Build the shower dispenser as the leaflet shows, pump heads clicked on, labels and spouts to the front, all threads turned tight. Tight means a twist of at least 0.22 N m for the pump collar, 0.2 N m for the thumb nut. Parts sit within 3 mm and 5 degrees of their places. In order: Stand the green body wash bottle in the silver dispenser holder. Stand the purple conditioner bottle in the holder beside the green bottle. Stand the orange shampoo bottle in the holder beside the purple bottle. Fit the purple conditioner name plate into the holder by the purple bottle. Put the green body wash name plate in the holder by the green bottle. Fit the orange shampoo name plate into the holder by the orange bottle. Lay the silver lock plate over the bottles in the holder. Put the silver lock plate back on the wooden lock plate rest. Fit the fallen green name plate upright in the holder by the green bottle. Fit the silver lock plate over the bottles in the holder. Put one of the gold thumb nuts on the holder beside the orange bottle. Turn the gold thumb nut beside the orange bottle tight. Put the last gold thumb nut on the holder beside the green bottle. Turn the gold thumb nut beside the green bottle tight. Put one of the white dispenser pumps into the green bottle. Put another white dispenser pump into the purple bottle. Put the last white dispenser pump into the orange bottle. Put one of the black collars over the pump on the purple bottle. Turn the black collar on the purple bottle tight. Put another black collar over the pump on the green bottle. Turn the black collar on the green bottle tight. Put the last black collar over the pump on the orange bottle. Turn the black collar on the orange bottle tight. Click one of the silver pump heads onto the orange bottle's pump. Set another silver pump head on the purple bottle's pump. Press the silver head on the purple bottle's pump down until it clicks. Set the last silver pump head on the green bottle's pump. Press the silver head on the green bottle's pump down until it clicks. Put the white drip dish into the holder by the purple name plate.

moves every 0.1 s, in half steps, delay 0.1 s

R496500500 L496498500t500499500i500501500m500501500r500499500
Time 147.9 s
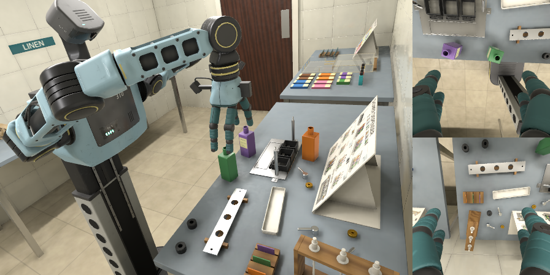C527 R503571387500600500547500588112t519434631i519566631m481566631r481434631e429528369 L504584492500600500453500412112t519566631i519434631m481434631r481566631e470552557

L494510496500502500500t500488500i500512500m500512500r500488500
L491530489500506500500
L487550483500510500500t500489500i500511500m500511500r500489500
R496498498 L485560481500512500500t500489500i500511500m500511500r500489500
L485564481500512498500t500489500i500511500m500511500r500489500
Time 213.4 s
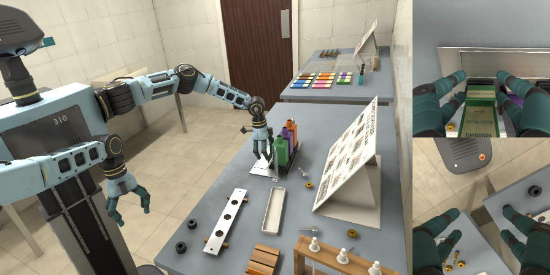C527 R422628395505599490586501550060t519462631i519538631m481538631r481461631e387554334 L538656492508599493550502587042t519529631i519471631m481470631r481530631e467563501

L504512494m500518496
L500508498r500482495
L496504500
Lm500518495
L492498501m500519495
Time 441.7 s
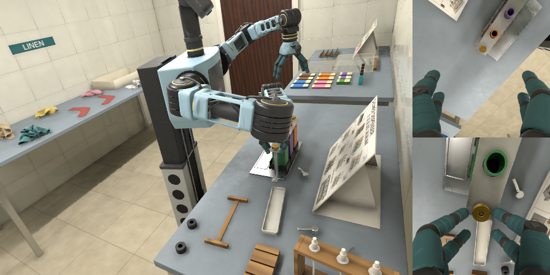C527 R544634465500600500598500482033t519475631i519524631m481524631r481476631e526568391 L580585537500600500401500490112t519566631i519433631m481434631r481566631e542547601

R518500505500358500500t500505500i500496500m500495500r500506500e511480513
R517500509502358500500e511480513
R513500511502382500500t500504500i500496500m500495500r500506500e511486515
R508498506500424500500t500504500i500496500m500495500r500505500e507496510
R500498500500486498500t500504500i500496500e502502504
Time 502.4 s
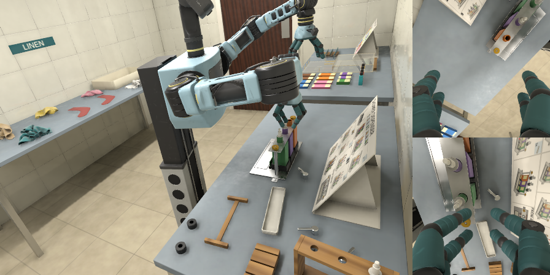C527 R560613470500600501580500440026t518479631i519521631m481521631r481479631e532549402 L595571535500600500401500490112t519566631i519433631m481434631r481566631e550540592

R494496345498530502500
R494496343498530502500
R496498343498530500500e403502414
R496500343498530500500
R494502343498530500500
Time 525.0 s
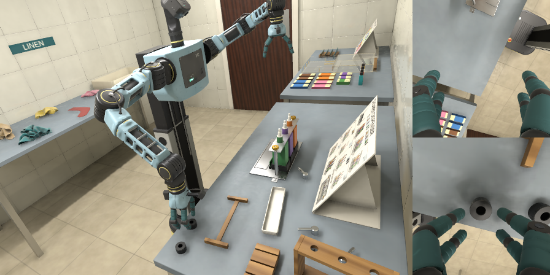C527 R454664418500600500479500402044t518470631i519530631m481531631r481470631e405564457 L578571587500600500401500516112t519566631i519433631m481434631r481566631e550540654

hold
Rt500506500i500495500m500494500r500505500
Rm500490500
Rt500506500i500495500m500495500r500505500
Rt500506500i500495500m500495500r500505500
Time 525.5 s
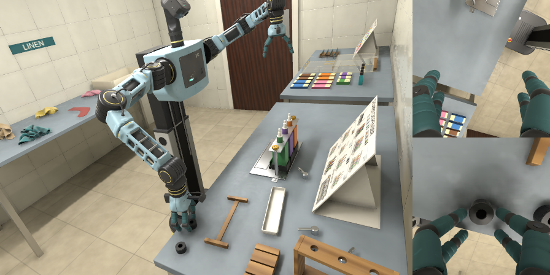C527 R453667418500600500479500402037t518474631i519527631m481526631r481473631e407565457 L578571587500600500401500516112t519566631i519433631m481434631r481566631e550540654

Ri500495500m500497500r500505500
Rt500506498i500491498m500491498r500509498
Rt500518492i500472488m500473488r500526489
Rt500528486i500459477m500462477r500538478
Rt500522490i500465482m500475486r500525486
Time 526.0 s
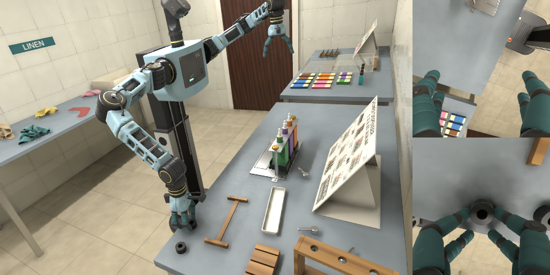C527 R453667418500600500479500402028t518479631i519524631m481513628r481486629e406565457 L578571587500600500401500516112t519566631i519433631m481434631r481566631e550540654

Rt500516494i500472488m500492496r500509496
Rt500512496i500477491m500498499r500503499
Rt500506499i500486496m500505503r500495503
Rt500501500i500494498m500511504r500489504
Ri500495499m500511504r500489504
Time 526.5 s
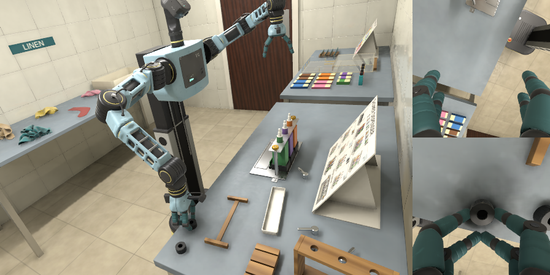C527 R453667418500600500479500402028t518479630i519524631m481506626r481492626e407565457 L578571587500600500401500516112t519566631i519433631m481434631r481566631e550540654

Ri500496499m500509503r500491503
R504488504500498500500t500505499i500492498m500502501r500498500
R513468511500494500500t500508498i500487496m500494498r500505498
R534446526500488500500t500510497i500484495m500491496r500509496
R563432546500478500500i500484495m500492497r500508497
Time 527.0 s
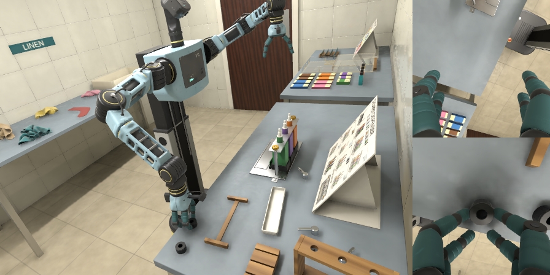C527 R454665418500600500480500402029t518478631i519524631m481515629r481484629e406565457 L578571587500600500401500516112t519566631i519433631m481434631r481566631e550540654

R586426564500468500500t500512496i500481494m500493497r500508497
R603424575500462500500t500513496m500494498r500506498
R611426581500460500500i500480494
R615428583500458500500m500498500
R617430586500458500500t500511497i500482494m500499500r500501500
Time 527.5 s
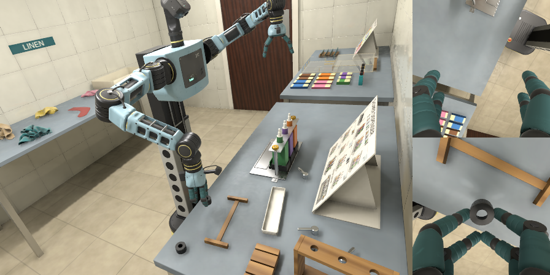C527 R471651430500600500500500400028t518479630i519523631m481506626r481493626e407563456 L578571587500600500401500516112t519566631i519433631m481434631r481566631e550540654

R617430586502458500500t500508498i500485495m500503501r500497501
R617432588502458500500t500506499i500489497m500505502r500494502e588488476
R617434588502458500500t500505499i500491498m500507503r500493503
R617434586500456500500i500492498m500507502r500493502
R617436586500456498500m500504501r500496501
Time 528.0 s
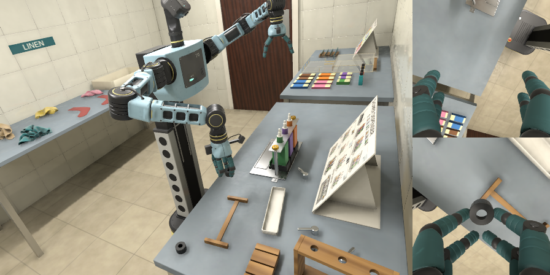C527 R495638447499600500529500404029t518478631i519523631m481510628r481488628e421562452 L578571587500600500401500516112t519566631i519433631m481434631r481566631e550540654

R619438586500456498500i500490497m500501500r500499500
R619440588502456498500t500509498i500486496m500495499r500505499
R619440588502456500500t500512497i500482494m500491497r500510497
R619442590500456498500i500481494m500491497e630474528
R621444590500456498500t500509497i500485495m500498499r500502499e626474538
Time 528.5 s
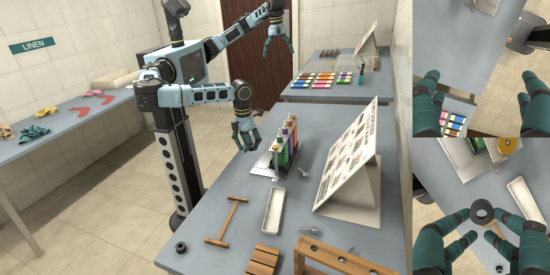C527 R519625464499600500557500418028t518479631i519523631m481510628r481488628e445559452 L578571587500600500401500516112t519566631i519433631m481434631r481566631e550540654

R621446590500456498500t500507498i500488496m500504501r500495501
R621450590500456498500t501505499i500491498m500507503r500493503
R620456592500456498500t501504499i500493498m500508502r500492502
R613472583500458498500t500503499i500494498m500507502r500493502
R596492572500464498500i500495499
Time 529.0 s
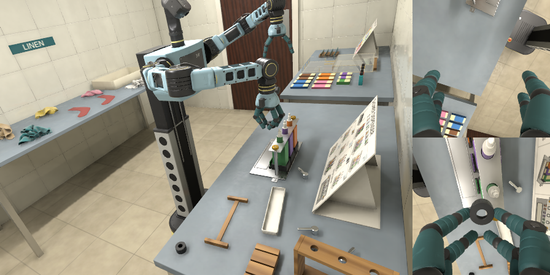C527 R544615482499600500580501439029t519479631i519524631m481512629r481486629e470554462 L578571587500600500401500516112t519566631i519433631m481434631r481566631e550540654

R567506552500474498500t500504499i500493498m500501500r500499500
R536508528t500508498i500487497m500495499r500505499
Rt500512497i500481494m500488496r500512496
Rt500514495i500478492m500486494r500514494
R498500498t500510497i500483495m500494498r500506498
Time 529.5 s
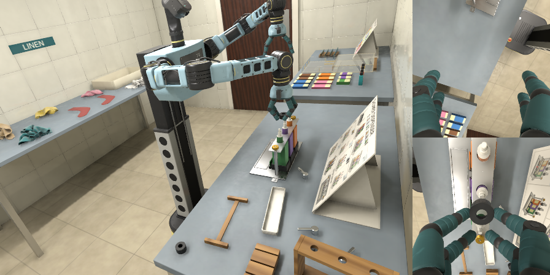C527 R558614492499600500589501454028t519479631i519523631m481512628r481487629e484555473 L579571587500600500401500516112t519566631i519433631m481434631r481566631e550540654

Rt500504499i500492498m500508503r500492503
R500502502t500503500i500494499m500511504r500489504
R503510512m500509503r500491503
R509518523502500498500t500504499
R507528520t500503499i500495499m500503501r500497501
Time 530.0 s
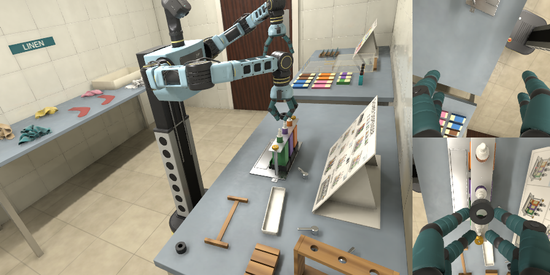C527 R558615493500600500589500454030t519478632i519524631m481514629r481484630e484556473 L579571587500600500401500516112t519566631i519433631m481434631r481566631e550540654

R503532514m500503501
R500536506m500502500
R498536502t500504499i500493498m500499500r500501500
R496534500
R496530498
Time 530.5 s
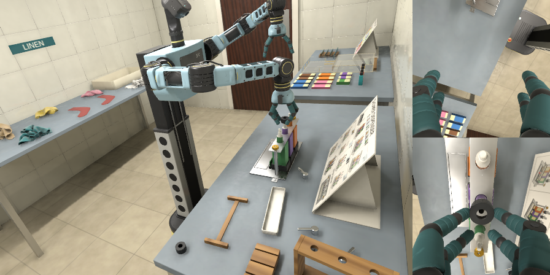C527 R560621495500600501589500454030t519478631i519524631m481518630r481481630e486559475 L579571587500600500401500516112t519566631i519433631m481434631r481566631e550540654

R496524498
R496518500500504500500
R492514503500522500500
R490510505500548500500
R487508509500578500500
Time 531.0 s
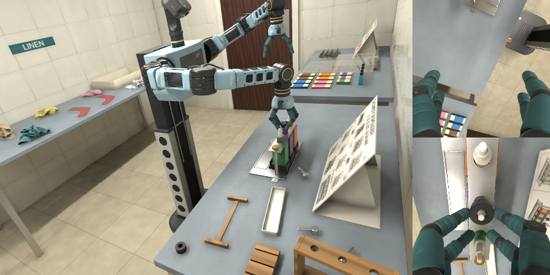C527 R560626495500600501587500451029t519478631i519524631m481516630r481482630e486561475 L579571587500600500401500516112t519566631i519433631m481434631r481566631e550540654

R485506511500602500500
R487506515500616500500
R489504517500618500500
R491502517500608500500
R493500516500590500500
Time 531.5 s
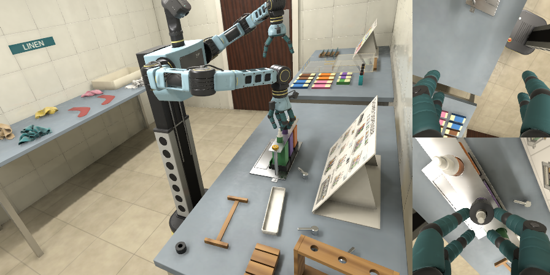C527 R558628498500600500539500408029t519478631i519524631m481516630r481482630e485561474 L578571587500600500401500516112t519566631i519433631m481434631r481566631e550540654

R495500510500560500500i501494499m500501500r500499500
hold
hold
hold
hold
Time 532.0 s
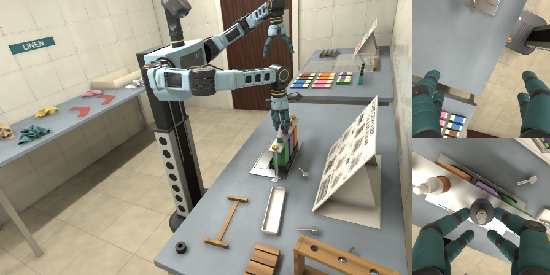C527 R557628500500600500498500400030t519478631i519524631m481517630r481482630e485561475 L579571587500600500401500516112t519566631i519433631m481434631r481566631e550540654

Ri501493498m500499500r500501500
hold
hold
R494498498
Ri501494499
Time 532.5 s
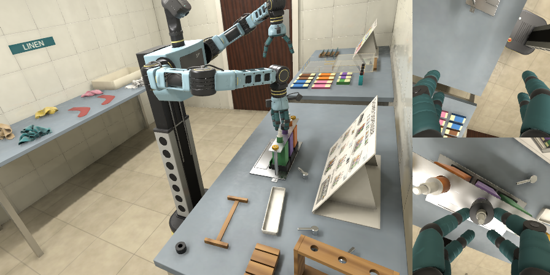C527 R557628500500600500498500400029t519478631i519524631m481516630r481482630e485562475 L579571587500600500401500516112t519566631i519433631m481434631r481566631e550540654

Ri501494499
Ri501494499
R496498498i501494498m500501500r500499500
Ri501495498
Rt500503499i501495499m500502500r500498500
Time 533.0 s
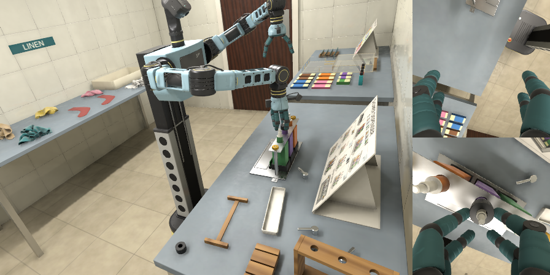C527 R557628500500600500498500400030t519478631i519524631m481516630r481482630e485561474 L579571587500600500401500516112t519566631i519433631m481434631r481566631e550540654

Rt500504499i501494499m500501500r500499500
Ri501493499m500499500r500501500
R496500500500502498500i501492498e500494500
R496502502500508496500i501492498r500502499
R497502508500548496500i501493498r500501500
R501502516500594498500i501494498
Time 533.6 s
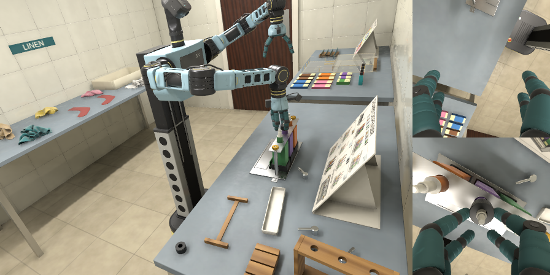C527 R557629500501600500497500400029t519478631i519524631m481516630r481482630e485561474 L579571587500600500401500516112t519566631i519433631m481434631r481566631e550540654

R507500520500630498500i501494498
R511500521500646500500i501494499
R515500517500652500500i502493499
R519500513500654500500i502493499
R522500507500654500500i502493498
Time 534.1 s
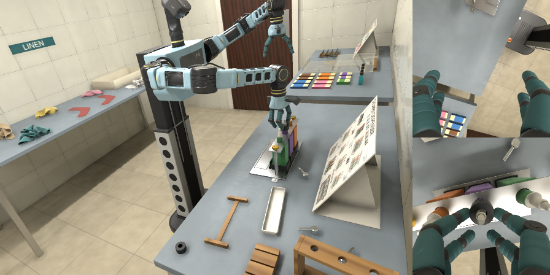C527 R559629503501600499425500433030t519478631i519524631m481516630r481483630e487561477 L579571587500600500401500516112t519566631i519433631m481434631r481566631e550540654

R522500503500654500500i502493498
R522500497500654500500i502493498
R522500493500654500500i502493499
R519500487498654500500i502493499
R517500483498654498500i502493499
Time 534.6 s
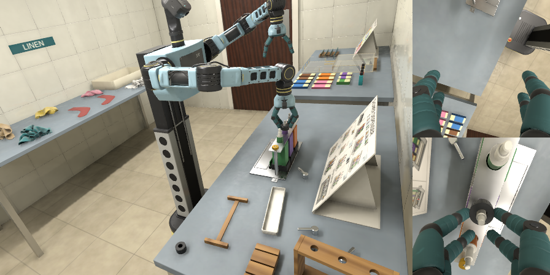C527 R564629504499600498406500534030t519478631i519524631m481516630r481483630e491562483 L579571587500600500401500516112t519566631i519433631m481434631r481566631e550540654

R511500479498654498500i502494498r500499500
R508500474500654498500i502494498m500501500
R502500474500654500500t500503499i501495498r500498500
R498500474500654500500t500504499i501494499r500500499e502496502
R492500473500654500500t500506499i501490498m500496499r500504499
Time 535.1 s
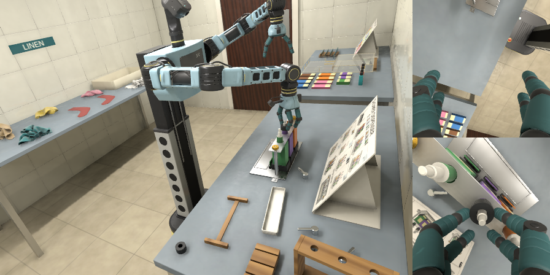C527 R567629500498600499485500599030t519478631i519524631m481516630r481482630e493562486 L579571587500600500401500516112t519566631i519433631m481434631r481566631e550540654

R488500475500648500500i501491498
R487500483500608500500t500502499i500497499m500499499r500501500
Rt500499500i500502500m500504501r500496501
R494500496t500496500i500504500m500506501r500493501
Rt500494500i500505500m500508501r500492501
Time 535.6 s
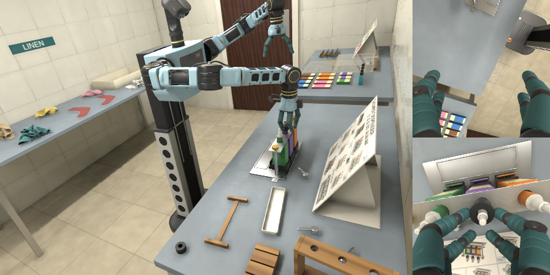C527 R565629496498600501566500575031t518478631i519525631m481515629r481484630e492561483 L578571587500600500401500516112t519566631i519433631m481434631r481566631e550540654

Rt500493500i500506500m500511501r500491501
Rt500496500i500502500r500493501
Rm500507501
Ri500499500r500497500
Rm500502500
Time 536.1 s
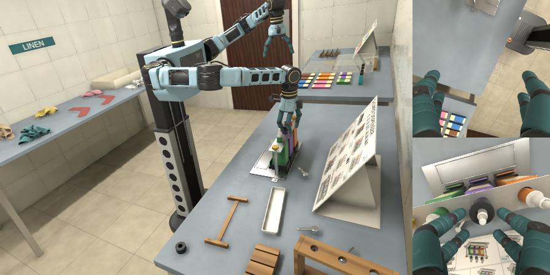C527 R565629496498600501568501573043t518471631i519530631m481527631r481473631e492561483 L579571587500600500401500516112t519566631i519433631m481434631r481566631e550540654

hold
hold
R497498508498456496500
R499498516498412494500
R499498520498376496500
R497500522500364498500
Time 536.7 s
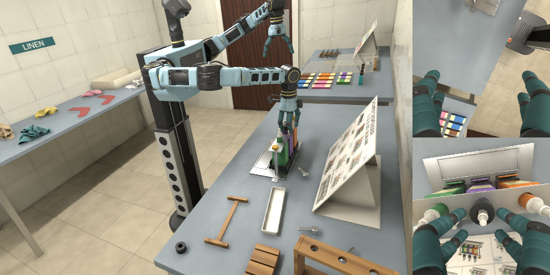C527 R566629497499600500553500585042t518471631i519529631m481529631r481471631e491561483 L579571587500600500401500516112t519566631i519433631m481434631r481566631e550540654

R493500520500358500500
R489500517500356500500
R485500513500356500500
R483500509500356500500
R482500505500356500500
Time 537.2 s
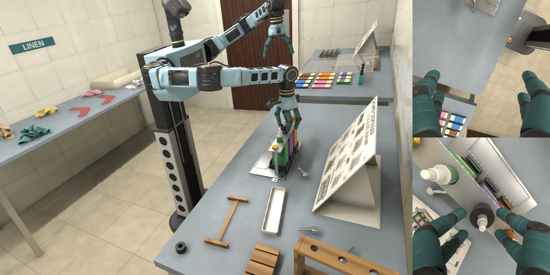C527 R565630500500600500460500592042t518471631i519529631m481529631r481471631e491561482 L579571587500600500401500516112t519566631i519433631m481434631r481566631e550540654

R482498503500356500500
R484498499500356500500
R486500497500356500500t500506500i500495500m500495500r500505500
R490500493500356500500
R493500492500356500500i500495500m500495500r500505500
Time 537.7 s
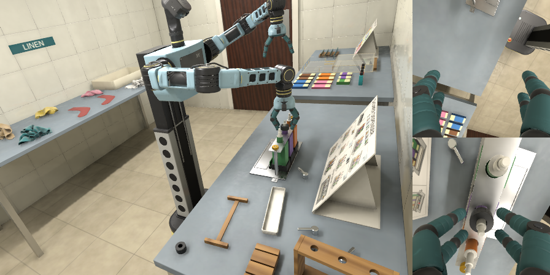C527 R562630501500600500401500515040t518472631i519529631m481528631r481472631e489562480 L579571587500600500401500516112t519566631i519433631m481434631r481566631e550540654

R495498490500356500500t500503499i500496499m500496499r500504499
R497498492500356500500t500501500i500498500m500499500r500501500
R498498496500356500500
R498500498500356500500t500499500
R496500500500356500500
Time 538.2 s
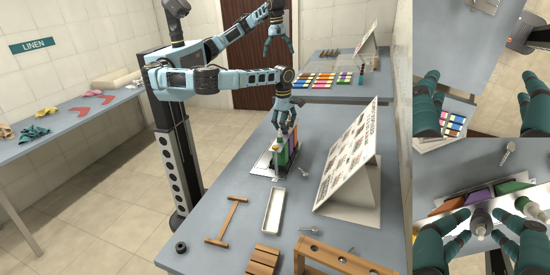C527 R562630499500600500434500424030t518477631i519523631m481523631r481477631e489562479 L579571587500600500401500516112t519566631i519433631m481434631r481566631e550540654

R496500498500356500500t500505500i500495500m500495500r500504500
R496498498500356500500t500505500
R496498498500364500500t500505500i500495500m500495500r500505500
R496498500500400500500t500505500i500495500m500495500r500504500
Rt500504500i500495500m500495500r500504500
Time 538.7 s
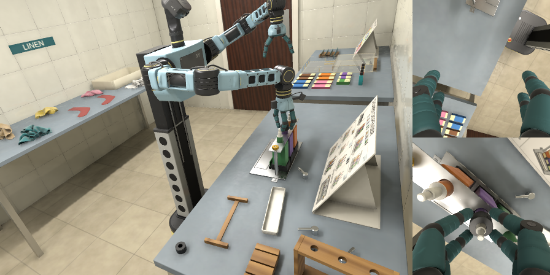C527 R562630499500600500528500404021t518482631i519519631m481519631r481480631e488563479 L579571587500600500401500516112t519566631i519433631m481434631r481566631e550540654

Rr500504500
R498500500500500500500t500504498i500494498m500494498r500506498
R498500500500542500500t500507497i500489496m500490496r500511496e504492506
R498500500500588500500m500490496
R496498500500622500500t500507498i500490496m500489496r500510496
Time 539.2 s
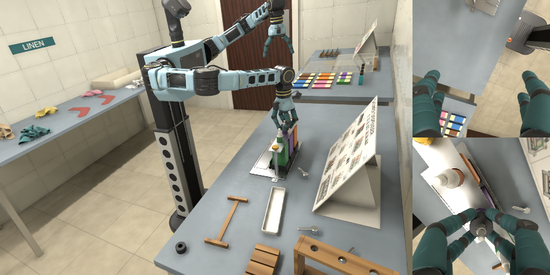C527 R562630499500600500545500411010t518487630i519513630m481514630r481486630e489563479 L579571587500600500401500516112t519566631i519433631m481434631r481566631e550540654

R496498500500636498500t500508497i500488495m500487495r500512495
R496498500500642498500t500509497i500486494m500486494r500514494
R496498498500644498500t500510496i500484493m500485493r500516493
R496498500500644500500t500511495i500483492m500483492r500518492
R496498500500644500500t500510496i500485493m500484493r500515493
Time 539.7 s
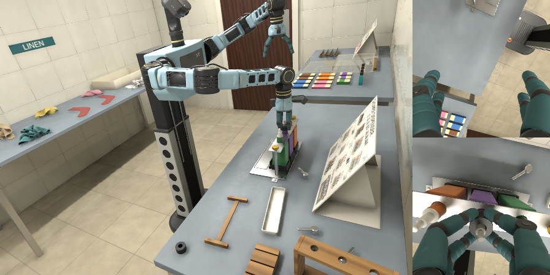C527 R562630499500600500458500409006t519489630i519511630m481512630r481487630e489562479 L579571587500600500401500516112t519566631i519433631m481434631r481566631e550540654

R498498500500644500500t499508497i500487494m500487494r500513494
R498498500500644498500t499507498i500488495m500488495r500512495
R498498500500644498500t499506498i500489496m500490496r500510496
R496498500500644498500t499505498i500491496m500491497r500509497
R496498500500644500500t499504498i500493497m500493497r500507497
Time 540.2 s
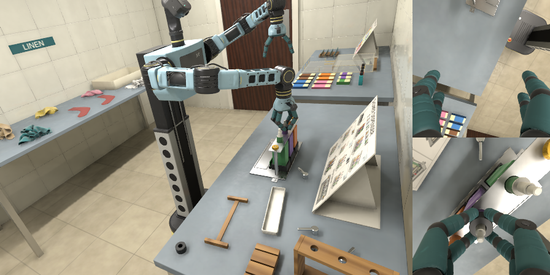C527 R562630499500600500401500487007t519489630i519511630m481512630r481488630e489562479 L579571587500600500401500516112t519566631i519433631m481434631r481566631e550540654

R496498500500646500500t500503499i500495498m500494498r500505498
R496498500500646500500t500502500i500496499m500496499r500504499
R496500500500644500500
R496500500500644500500t499503499e502494504
R496500498502644500500t499502499i500497499m500497499r500503499
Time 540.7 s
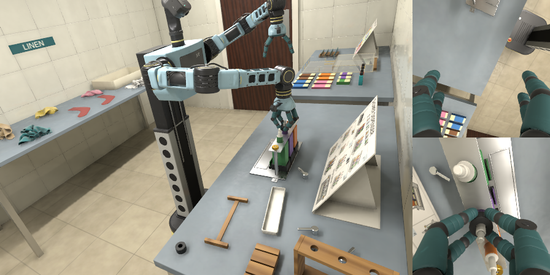C527 R562630499500600500436500577008t519488631i519512631m481513630r481486630e489562479 L579571587500600500401500516112t519566631i519433631m481434631r481566631e550540654

R498498498500644498500t499501499i500498499m500498499r500502499
R498498500500644500500t500501500i500499500m500499500r500501500
R496498500500644500500t500501500m500499500
R496498500500638500500t500499500i500501500m500501500r500499500
R496500500500600498500t500497500i500503500m500503500r500497500
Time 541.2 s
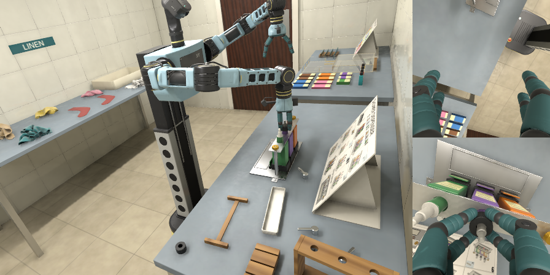C527 R562630499500600500531500595010t519487631i519513631m481514631r481486631e489560479 L579571587500600500401500516112t519566631i519433631m481434631r481566631e550540654

R496500500500558498500t500495500i500505500m500505500r500495500
Rt500490500i500511500m500510500r500490500
Rt500492500i500511500m500509500r500490500
Ri500506500m500505500r500496500
Rt500499500i500501500m500501500
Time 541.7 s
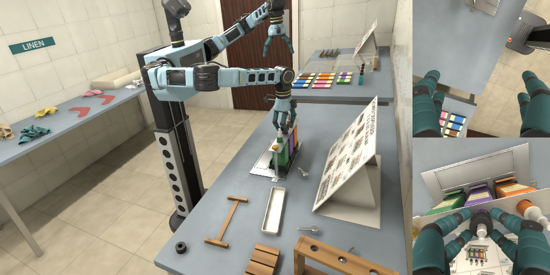C527 R562630499500600500569500573028t519478631i519522631m481522631r481477631e489560479 L578571587500600500401500516112t519566631i519433631m481434631r481566631e550540654

hold
R498498498500476500500
R498498498500432500500
R498498500500392500500
R496498500500370500500
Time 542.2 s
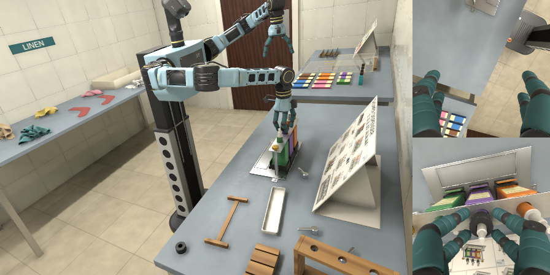C527 R562630499500600500559500581030t519477631i519523631m481523631r481477631e489560479 L579571587500600500401500516112t519566631i519433631m481434631r481566631e550540654

R496498500500360500500
R496498498500358500500
R498500500500356500500
R498500500500356500500
R498500500500356500500
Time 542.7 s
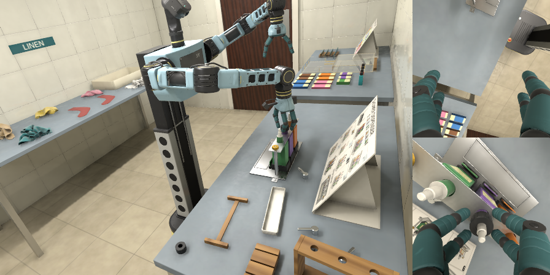C527 R562630499500600500469500595030t519477631i519523631m481523631r481477631e489561479 L578571587500600500401500516112t519566631i519433631m481434631r481566631e550540654

R496498500500356500500
R496498500500356500500
R496498500500356500500
R496498500500356498500
R496498500500356498500
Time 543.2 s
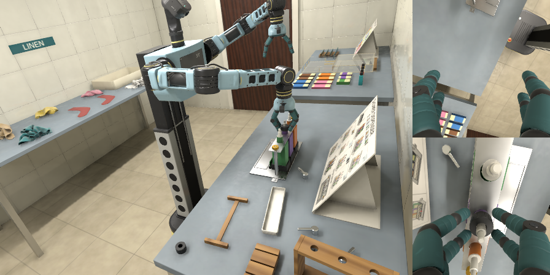C527 R562630499500600500403499525030t519477631i519523631m481523631r481477631e489562479 L579571587500600500401500516112t519566631i519433631m481434631r481566631e550540654

R496498500500356498500
R496500500500356500500
R496500500500356500500
R498500500500356500500
R498498500500356498500e502498502
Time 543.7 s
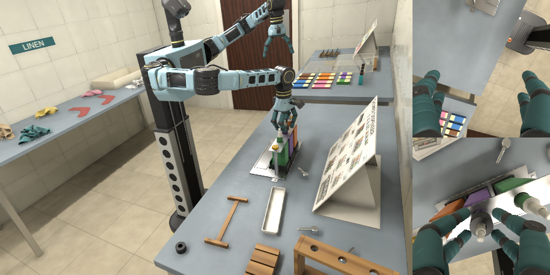C527 R562630499500600500427500432030t519477631i519523631m481523631r481477631e489563479 L579571587500600500401500516112t519566631i519433631m481434631r481566631e550540654

R496498500500356498500
R496498498500356500500t500504500i500495500m500495500r500504500
R496498498500356500500
R498500500500380500500t500504500i500495500m500495500r500504500
R496500500500422500500t500504500i500495500m500495500r500504500
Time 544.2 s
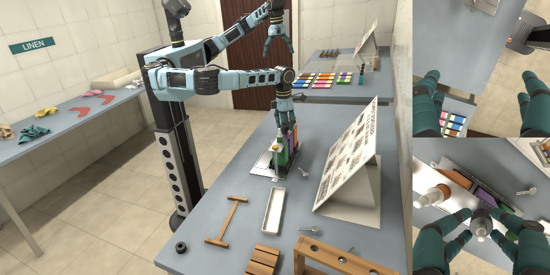C527 R562630499500600500519500402024t519480631i519520631m481520631r481479631e489563479 L578571587500600500401500516112t519566631i519433631m481434631r481566631e550540654

Rt500504500i500495500m500495500r500504500
Rt500504500r500504500
R496498500500520500500t500501499i500497499m500497499r500503499
R498498500500566500500t500506498i500490496m500489496r500510497
R498498500500606500500t500511495i500482491m500481491r500518492
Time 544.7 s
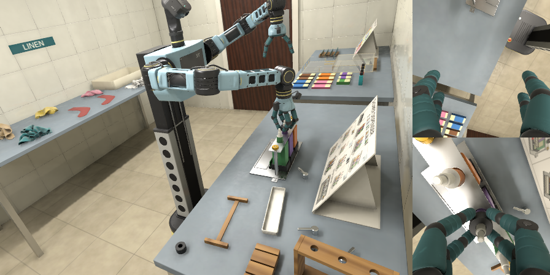C527 R562630499500600500548500412014t519485631i519515631m481515631r481484631e489563479 L579571587500600500401500516112t519566631i519433631m481434631r481566631e550540654

R498500500500630498500t500513494i500480490m500480490r500520490
R496498500500640498500t500512495i500481491m500481491r500520491
R496498500500642498500m500482492
R496496500500644500500
R496498500500644500500t499510496
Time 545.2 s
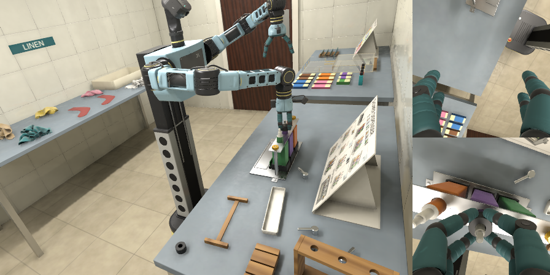C527 R562631499500600500467500406005t519489629i519510629m481510629r481488630e489563479 L579571587500600500401500516112t519566631i519433631m481434631r481566631e550540654

R498498500500644500500r500519491e506494506
R498498500500644500500
R498498500500644500500
R496498500500646500500t499509496i500484492m500484492r500517491
R496498500500646500500
